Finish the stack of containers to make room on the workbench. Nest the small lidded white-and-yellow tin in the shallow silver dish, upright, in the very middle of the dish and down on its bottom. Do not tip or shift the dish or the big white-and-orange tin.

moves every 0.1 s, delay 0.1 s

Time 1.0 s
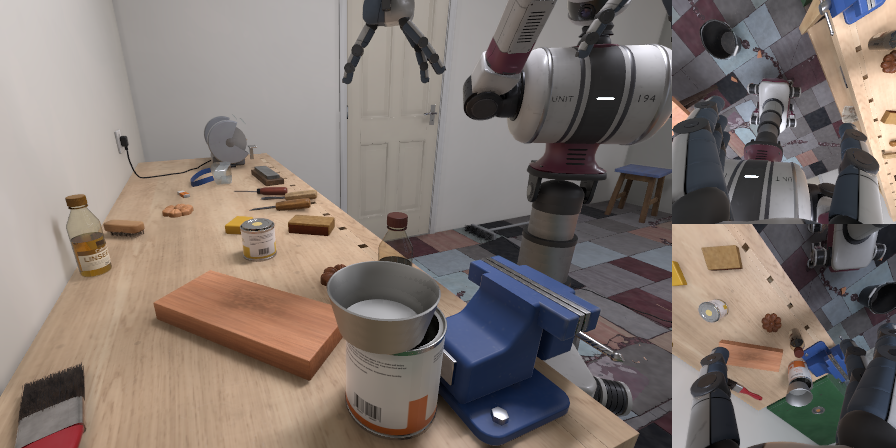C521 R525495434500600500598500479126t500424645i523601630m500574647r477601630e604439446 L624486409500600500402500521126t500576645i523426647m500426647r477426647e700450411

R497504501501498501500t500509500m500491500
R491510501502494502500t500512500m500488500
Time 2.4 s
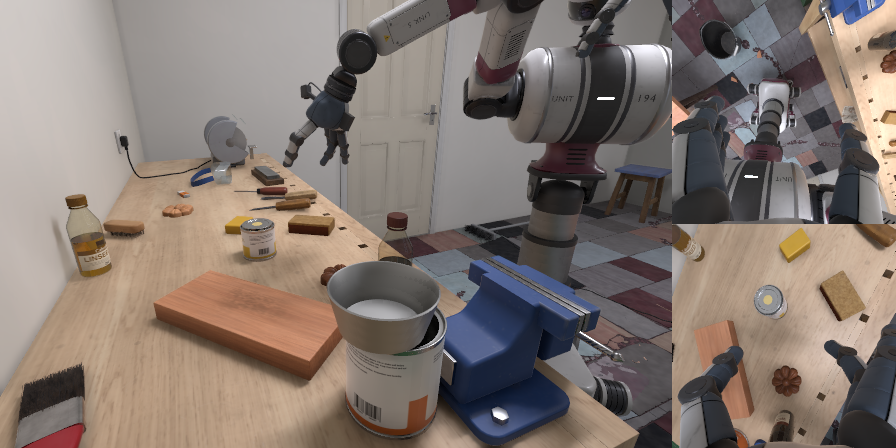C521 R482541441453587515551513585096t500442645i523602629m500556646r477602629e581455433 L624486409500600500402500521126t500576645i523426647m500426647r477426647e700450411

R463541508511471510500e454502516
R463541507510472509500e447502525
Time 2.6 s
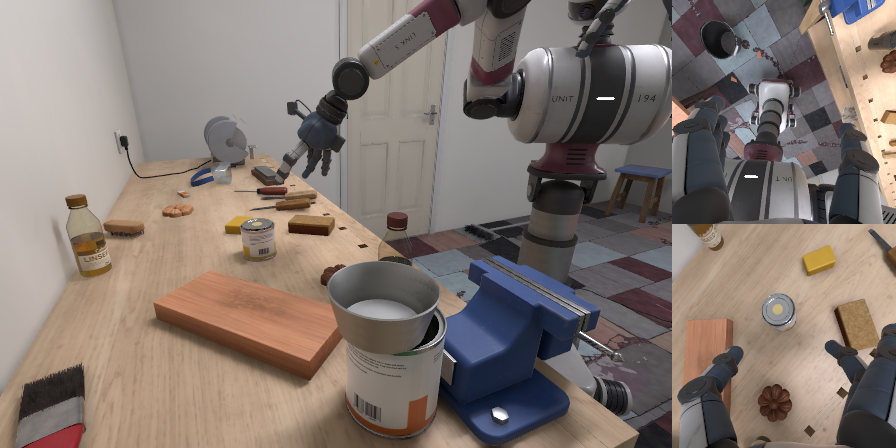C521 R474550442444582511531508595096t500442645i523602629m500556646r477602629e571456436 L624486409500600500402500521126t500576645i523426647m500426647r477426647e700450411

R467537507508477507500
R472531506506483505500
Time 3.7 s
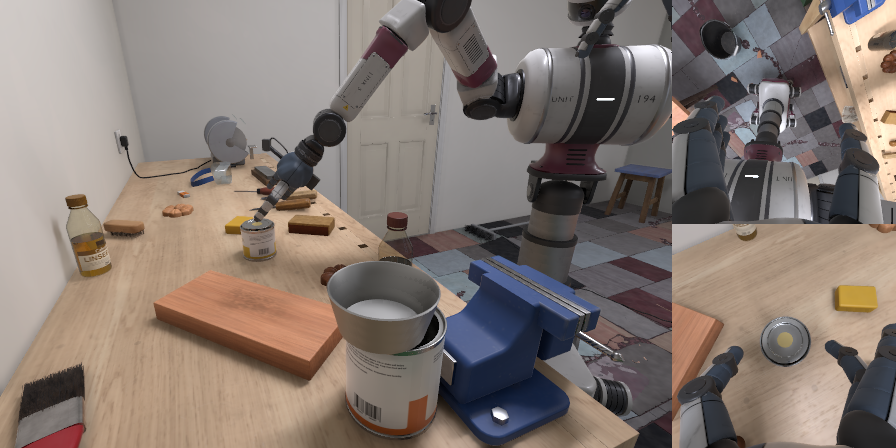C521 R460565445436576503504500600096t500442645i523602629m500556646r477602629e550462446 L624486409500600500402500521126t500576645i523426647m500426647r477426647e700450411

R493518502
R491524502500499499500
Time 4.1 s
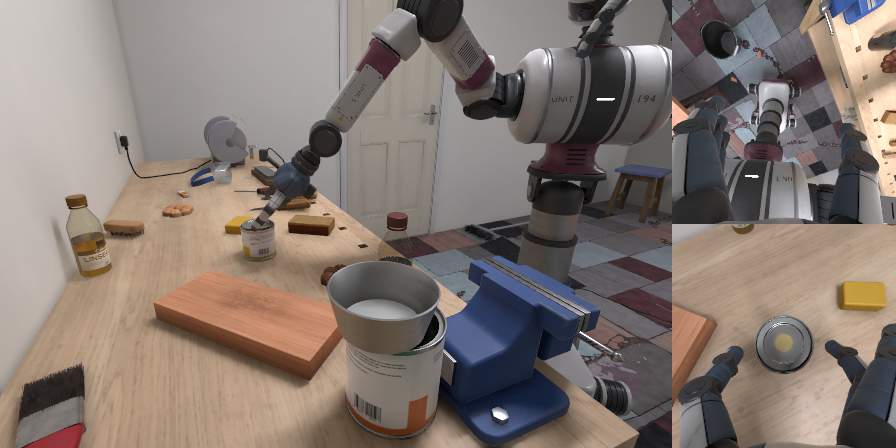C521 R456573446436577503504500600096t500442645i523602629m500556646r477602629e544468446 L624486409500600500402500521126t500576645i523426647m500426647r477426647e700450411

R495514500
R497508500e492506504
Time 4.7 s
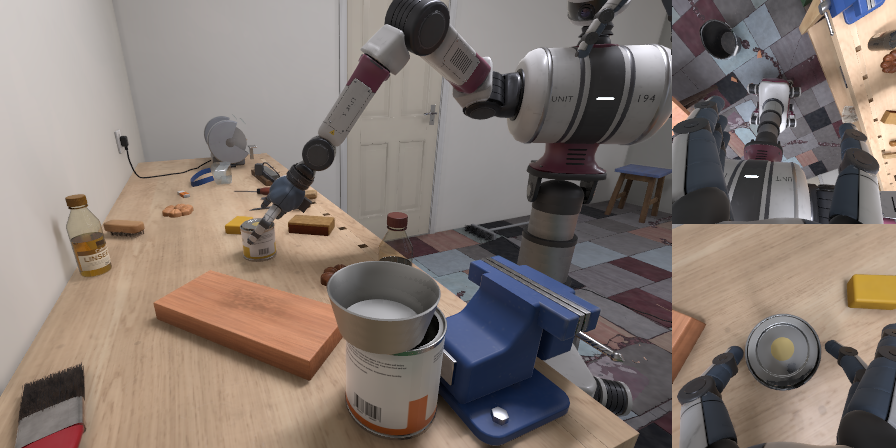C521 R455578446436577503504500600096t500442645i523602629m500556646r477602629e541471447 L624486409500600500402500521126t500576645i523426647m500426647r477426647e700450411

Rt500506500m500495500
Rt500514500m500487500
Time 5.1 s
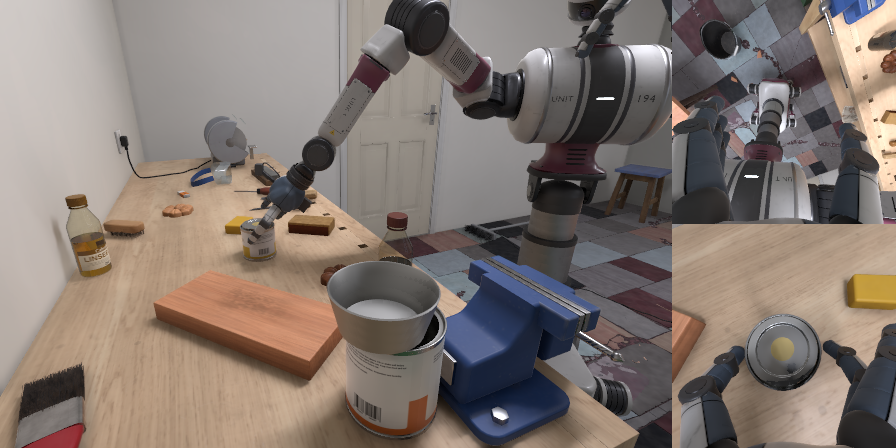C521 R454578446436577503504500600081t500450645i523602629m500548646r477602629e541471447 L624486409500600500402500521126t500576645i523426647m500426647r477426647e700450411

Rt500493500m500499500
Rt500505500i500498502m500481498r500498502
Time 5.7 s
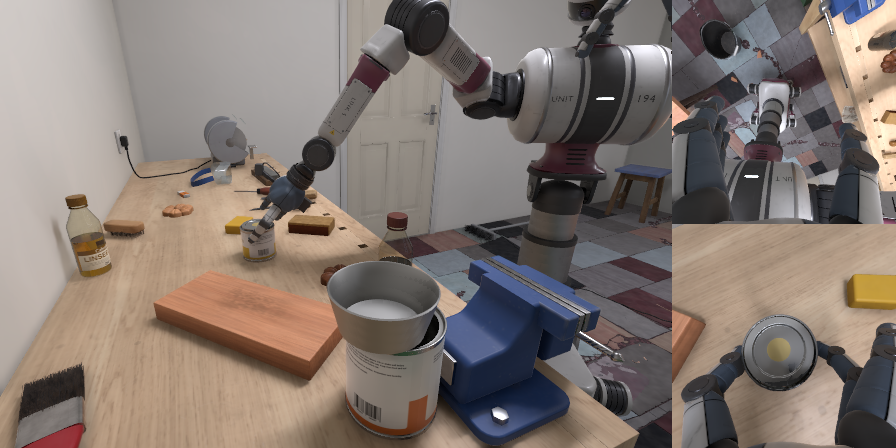C521 R454578446436577503504500600072t500450645i523597634m500539646r477597634e541471447 L624486409500600500402500521126t500576645i523426647m500426647r477426647e700450411

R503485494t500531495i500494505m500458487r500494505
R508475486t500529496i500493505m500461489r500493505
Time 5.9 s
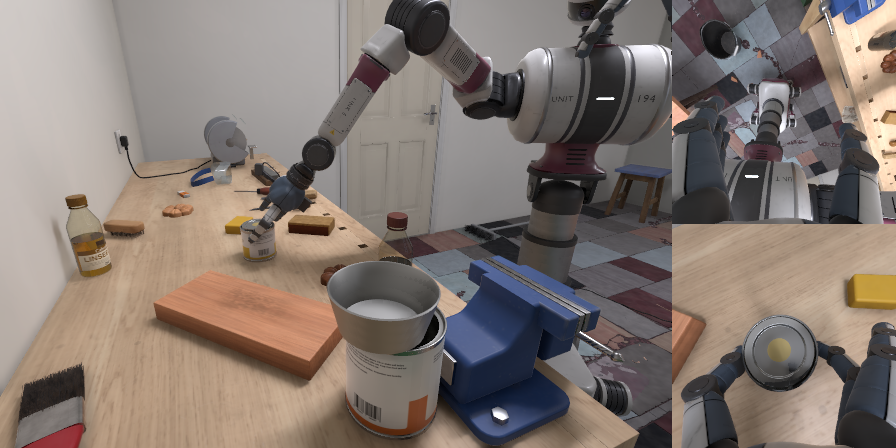C521 R455577445436577503504500600072t500450645i523595636m500540646r477595636e543470446 L624486409500600500402500521126t500576645i523426647m500426647r477426647e700450411

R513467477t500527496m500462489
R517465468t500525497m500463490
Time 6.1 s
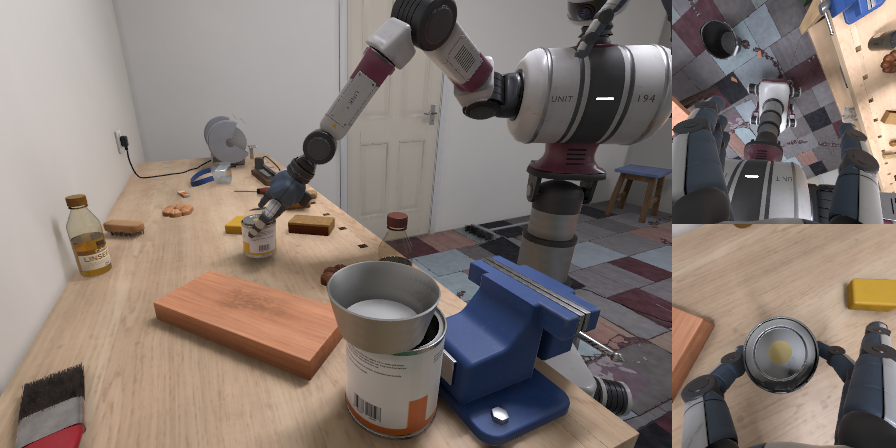C521 R457571441436577502504500600071t500451645i523590639m500540646r477590639e550467442 L624486409500600500402500521126t500576645i523426647m500426647r477426647e700450411

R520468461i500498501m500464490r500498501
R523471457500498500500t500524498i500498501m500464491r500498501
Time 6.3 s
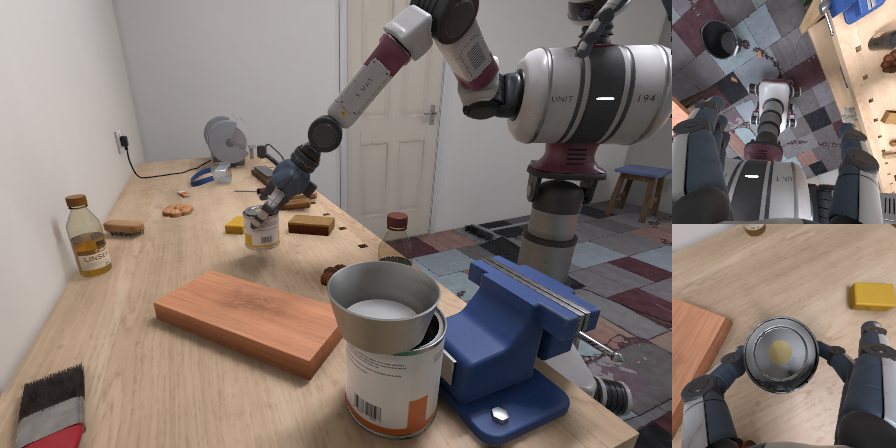C521 R461564434436577502504500600071t500451645i523589640m500540646r477589640e560466435 L624486409500600500402500521126t500576645i523426647m500426647r477426647e700450411

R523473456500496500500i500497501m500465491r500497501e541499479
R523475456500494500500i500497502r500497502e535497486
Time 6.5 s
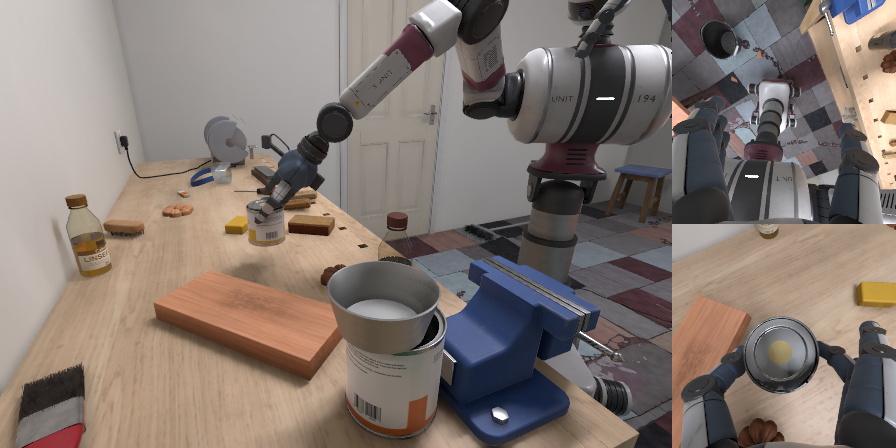C521 R466558425436577501502500600072t500451645i523587641m500540646r477587641e569466430 L624486409500600500402500521126t500576645i523426647m500426647r477426647e700450411

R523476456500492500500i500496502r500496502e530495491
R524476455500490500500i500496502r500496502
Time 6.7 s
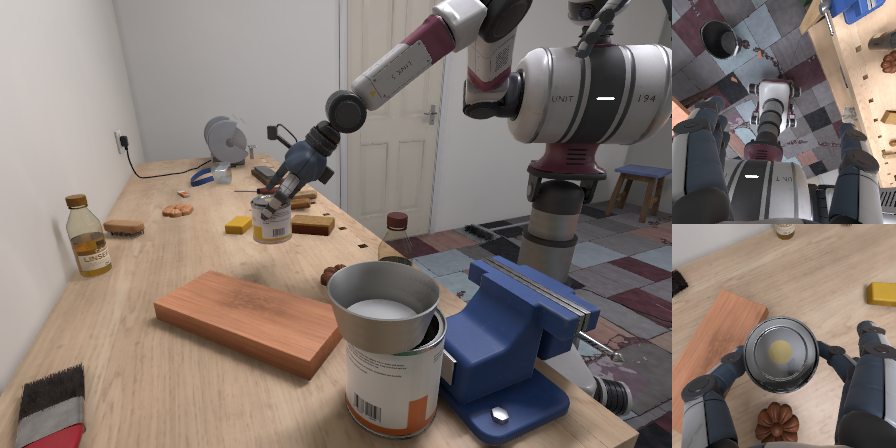C521 R470553415436577498497500600072t500451645i523585642m500540646r477585642e576465428 L624486409500600500402500521126t500576645i523426647m500426647r477426647e700450411

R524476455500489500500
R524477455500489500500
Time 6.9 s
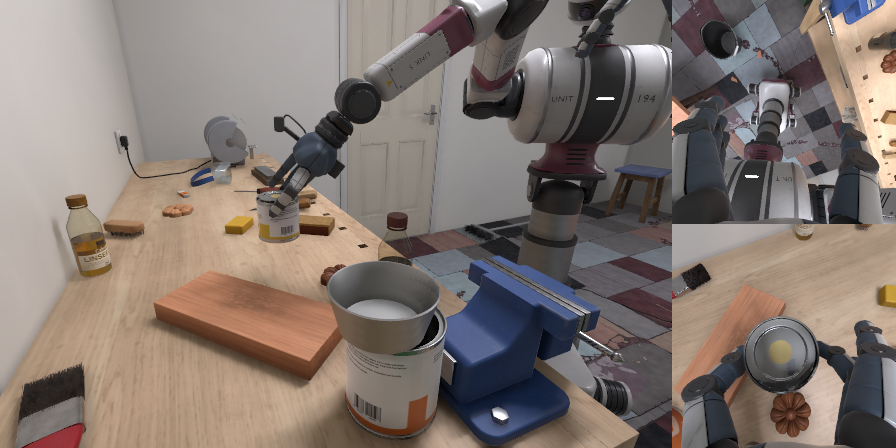C521 R476548405436577493489500599072t500451645i523582643m500540646r477582643e582464427 L624486409500600500402500521126t500576645i523426647m500426647r477426647e700450411

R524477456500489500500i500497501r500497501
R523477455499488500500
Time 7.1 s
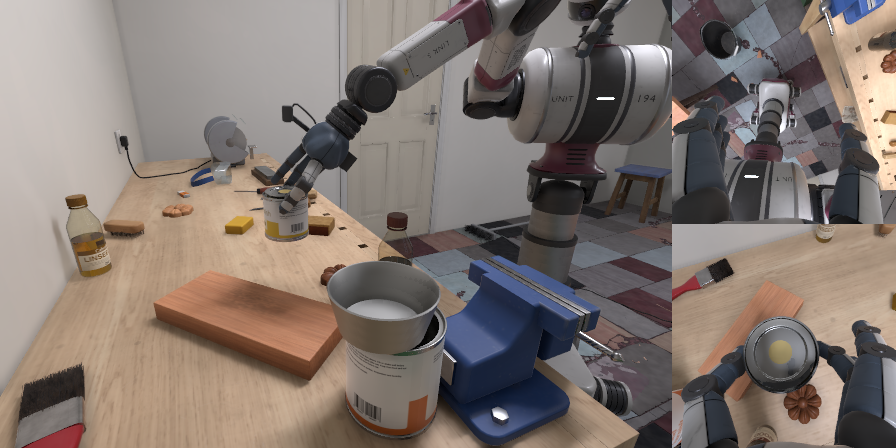C521 R481543396437577489482500598072t500451645i523581644m500540646r477581644e586463426 L624486409500600500402500521126t500576645i523426647m500426647r477426647e700450411

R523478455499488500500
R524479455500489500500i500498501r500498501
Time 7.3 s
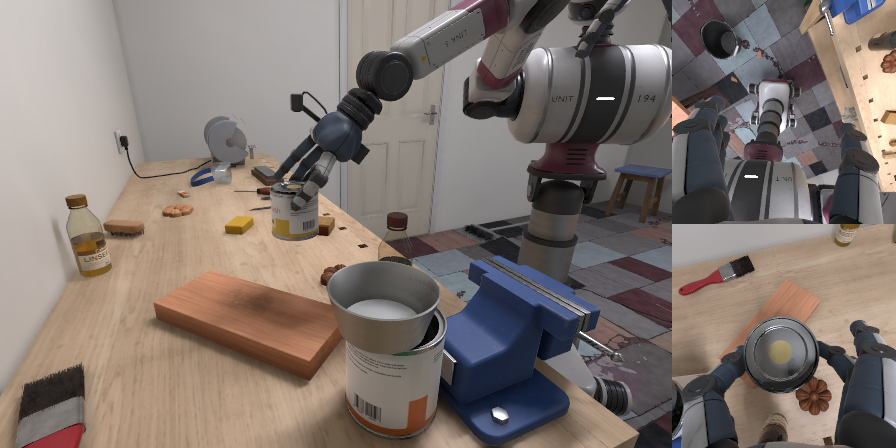C521 R486538386438577483473500596072t500451645i523579645m500540646r477579645e589462426 L624486409500600500402500521126t500576645i523426647m500426647r477426647e700450411

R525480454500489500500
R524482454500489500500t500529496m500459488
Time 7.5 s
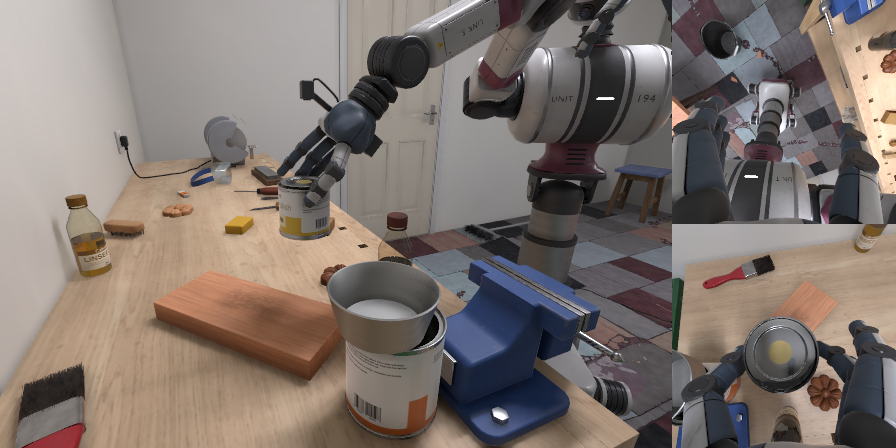C521 R491534376440577478465500594071t500451645i523578645m500540646r477578645e593463425 L624486409500600500402500521126t500576645i523426647m500426647r477426647e700450411

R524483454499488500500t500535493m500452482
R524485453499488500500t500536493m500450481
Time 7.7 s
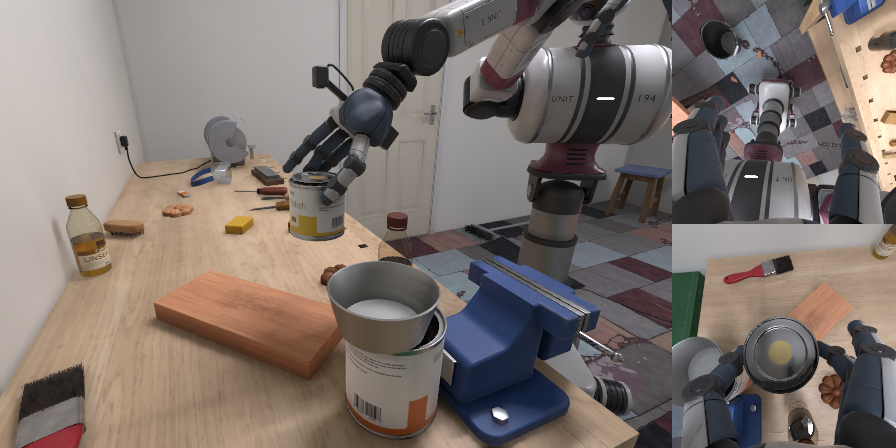C521 R497530366442577473458499591071t500451645i523578645m500540646r477578645e594464425 L624486409500600500402500521126t500576645i523426647m500426647r477426647e700450411

R525488452499489500500
R526493452500490500500e496512494
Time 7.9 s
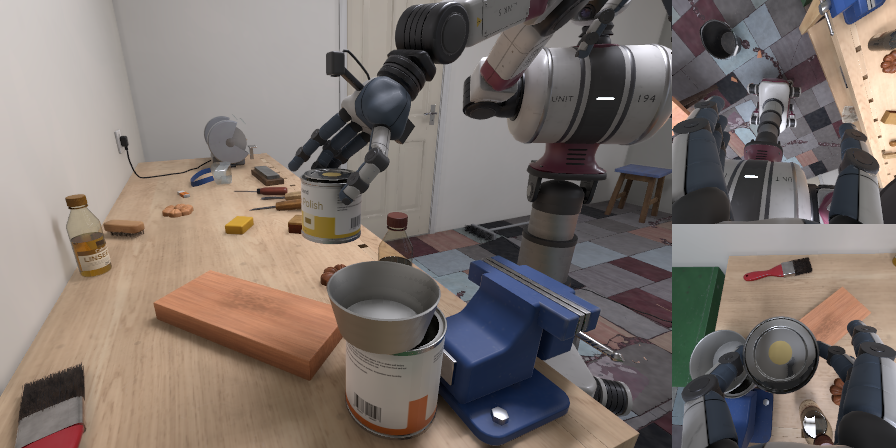C521 R502528356444577468450500587071t500451645i523577645m500540646r477577645e594466423 L624486409500600500402500521126t500576645i523426647m500426647r477426647e700450411

R525497453500490500500e494515493
R520502461499492500500e492515493
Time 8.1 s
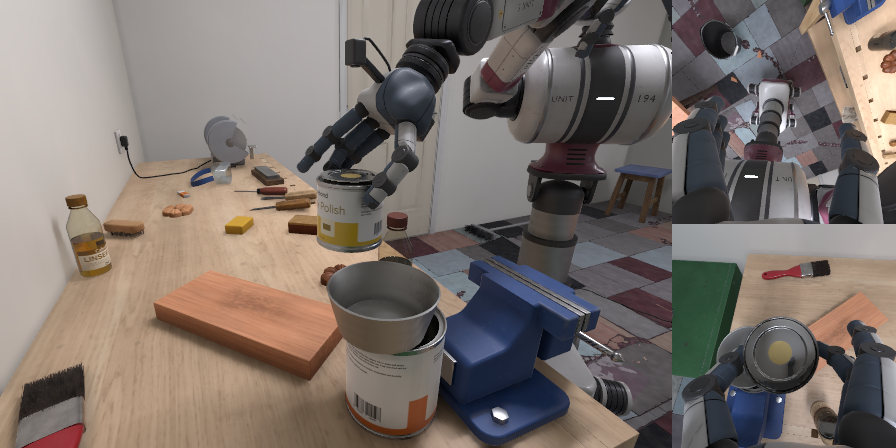C521 R508527346447577465444499583071t500451645i523577645m500540646r477577645e593470422 L624486409500600500402500521126t500576645i523426647m500426647r477426647e700450411

R516505470499495500500e492514494
R510506481
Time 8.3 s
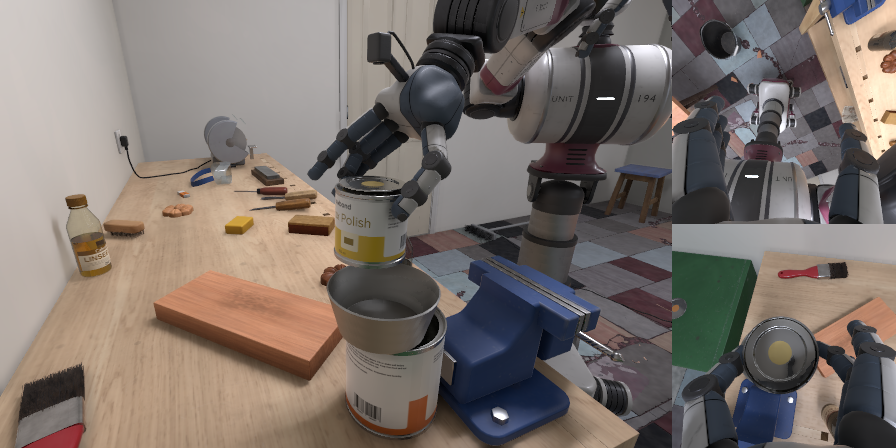C521 R512527338448577462440500580071t500451645i523577645m500540646r477577645e592473421 L624486409500600500402500521126t500576645i523426647m500426647r477426647e700450411

R506505489499499500500
R502502496
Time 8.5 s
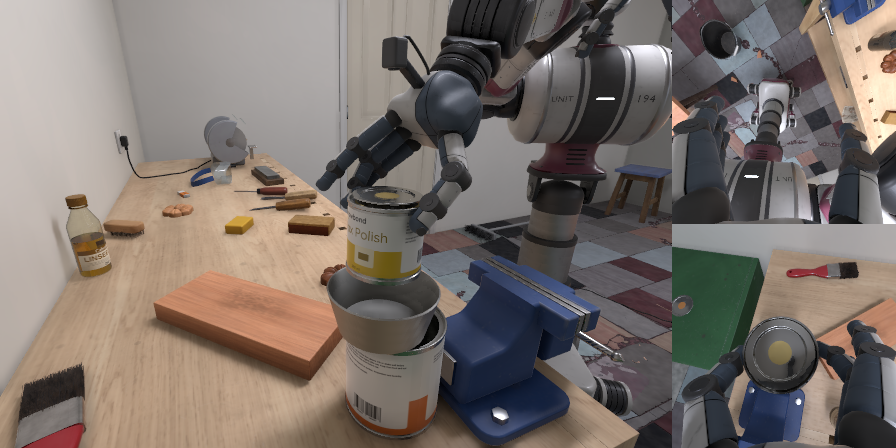C521 R514529334449577461439500579071t500451645i523577645m500540646r477577645e591475420 L624486409500600500402500521126t500576645i523426647m500426647r477426647e700450411

R501500499
hold
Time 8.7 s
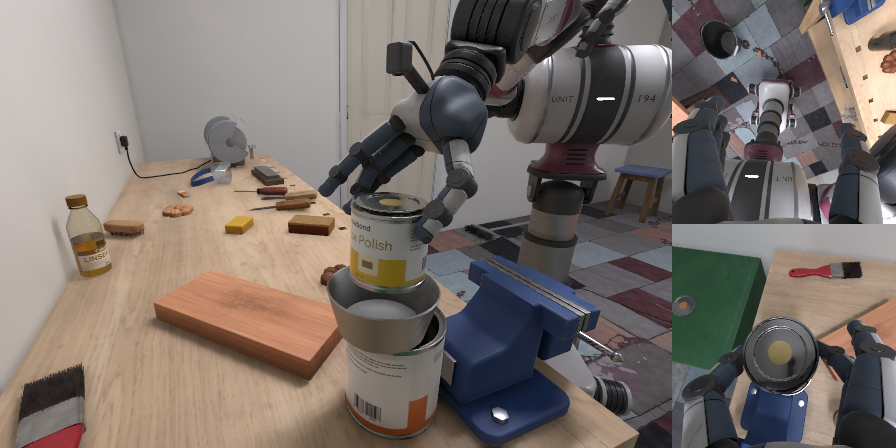C521 R514530333449577461439500579071t500451645i523577645m500540646r477577645e591475420 L624486409500600500402500521126t500576645i523426647m500426647r477426647e700450411

hold
R498504501500500499500
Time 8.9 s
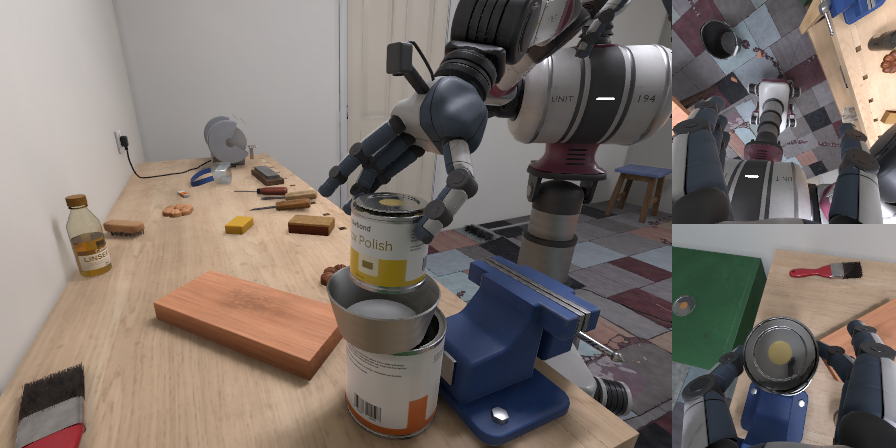C521 R514530333449577461439500579071t500451645i523577645m500540646r477577645e591475420 L624486409500600500402500521126t500576645i523426647m500426647r477426647e700450411

R497510501501500498500
R497520501502500498500
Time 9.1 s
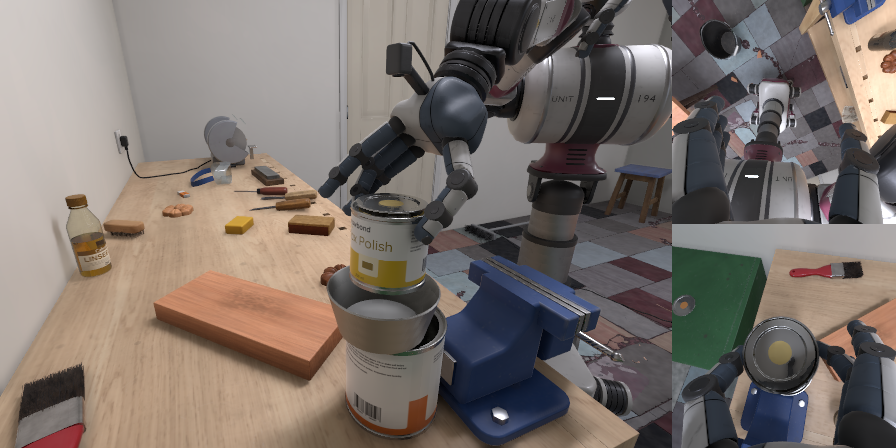C521 R514531333450577461439500579071t500451645i523577645m500540646r477577645e590476419 L624486409500600500402500521126t500576645i523426647m500426647r477426647e700450411

R498527500502500498500
R499526500501500498500
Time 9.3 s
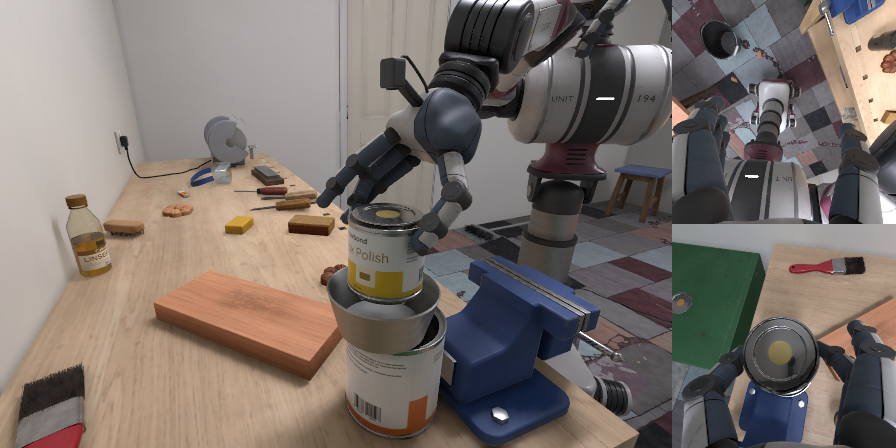C521 R513536334451579462439500579071t500451645i523577645m500540646r477577645e588480419 L624486409500600500402500521126t500576645i523426647m500426647r477426647e700450411

R500521500
R500514501
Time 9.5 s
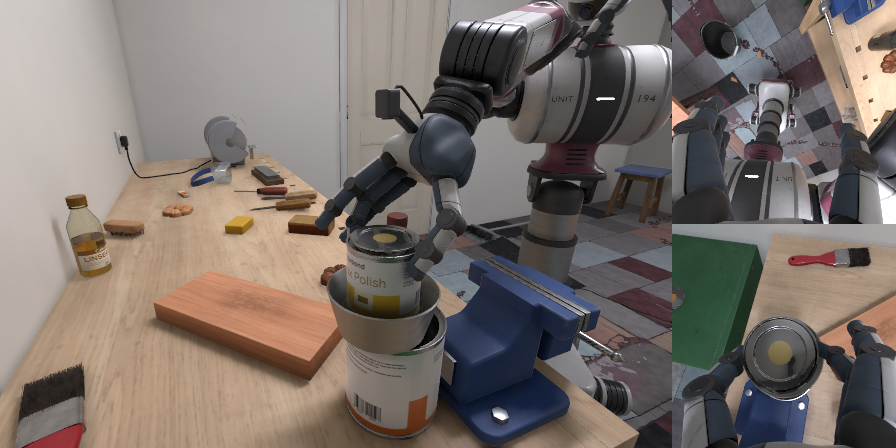C521 R513541333452579463439500579071t500451645i523577645m500540646r477577645e588482418 L624486409500600500402500521126t500576645i523426647m500426647r477426647e700450411

R501508501
R501503500
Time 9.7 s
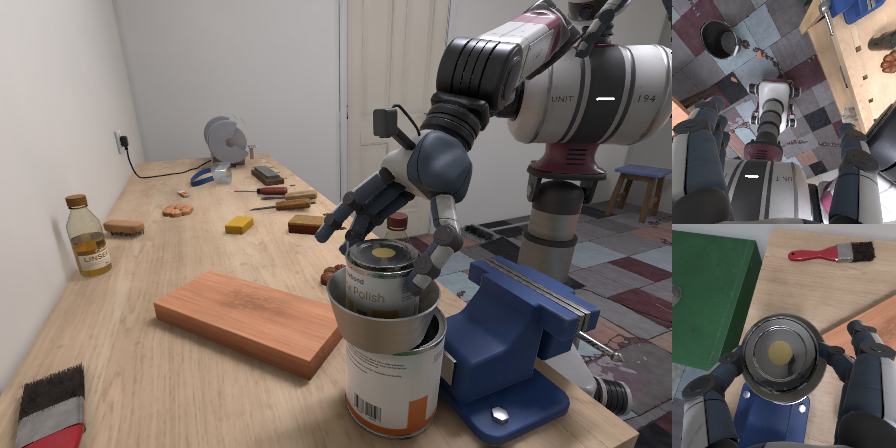C521 R513544334452579463439500579071t500451645i523577645m500540646r477577645e588483418 L624486409500600500402500521126t500576645i523426647m500426647r477426647e700450411

hold
hold
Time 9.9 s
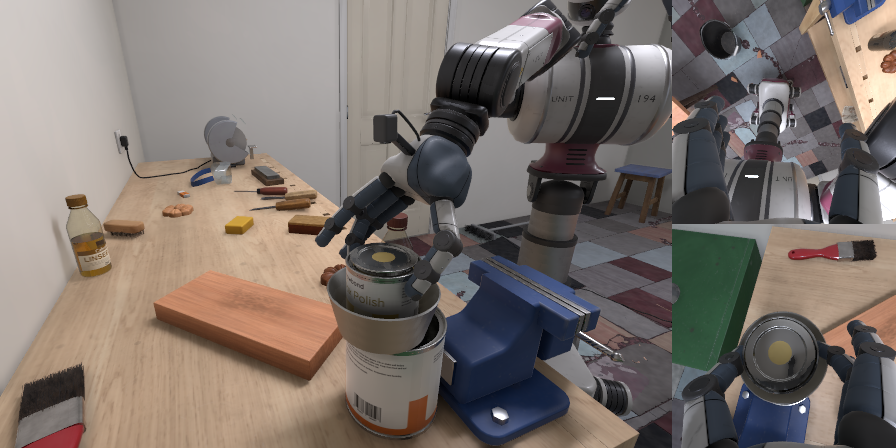C521 R513545333452579463439500579071t500451645i523577645m500540646r477577645e588483418 L624486409500600500402500521126t500576645i523426647m500426647r477426647e700450411

R500501500t500519498m500473494
Rt500501500m500499500
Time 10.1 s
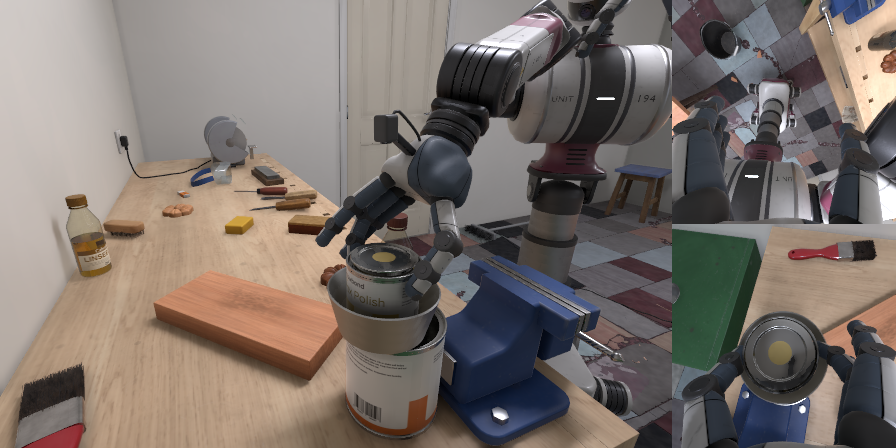C521 R513545333452579463439500579071t500451645i523577645m500540646r477577645e588483418 L624486409500600500402500521126t500576645i523426647m500426647r477426647e700450411

Rt500499500m500501500
Rt500497500m500502500
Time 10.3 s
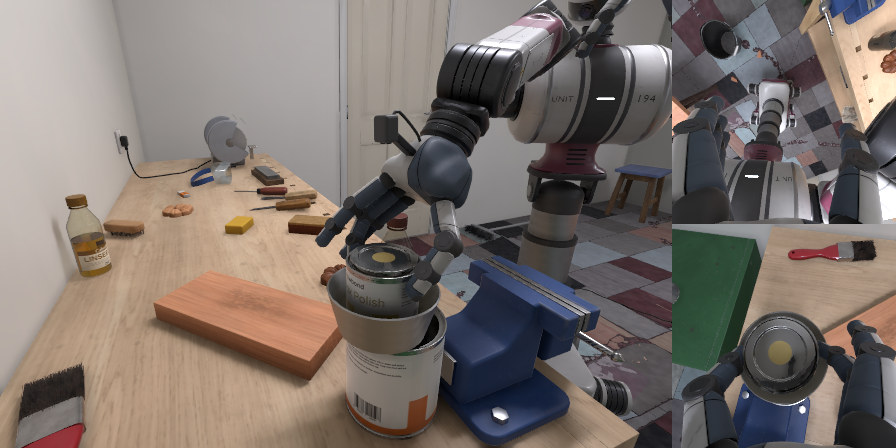C521 R513545333452579463439500579074t500450645i523577645m500541646r477577645e588483418 L624486409500600500402500521126t500576645i523426647m500426647r477426647e700450411

Rt500497500m500503500
Rt500493500i500507496m500509500r500507496
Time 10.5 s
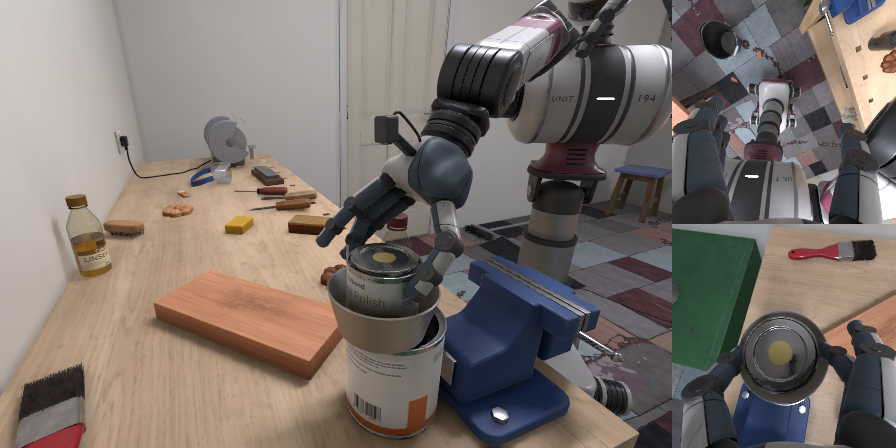C521 R513545333452579463439500579077t500448645i523577645m500543646r477577645e588483418 L624486409500600500402500521126t500576645i523426647m500426647r477426647e700450411

Rt500491500i500514492m500511500r500514492
Rt500493500i500519488r500519488
